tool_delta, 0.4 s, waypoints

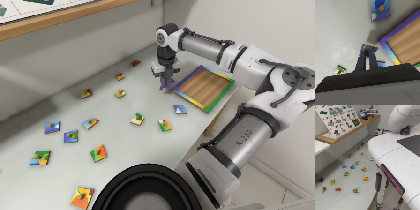R 35 436 479, 0 100 0, 94 0 34, 11. Base. Camera 507, 0 77 63, 100 0 0

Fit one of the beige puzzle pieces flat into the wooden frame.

R498555500500500544489 B500500500
